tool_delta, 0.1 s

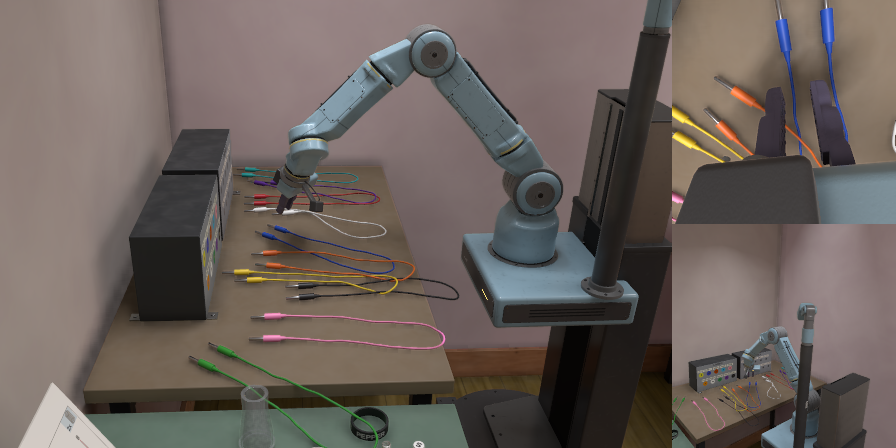R -120 651 1468, -34 91 24, 57 -1 82, 20. Base. Camera 748, 1 43 90, 100 -1 0

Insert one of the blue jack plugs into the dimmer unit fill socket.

R502495525500501502500 B500500500
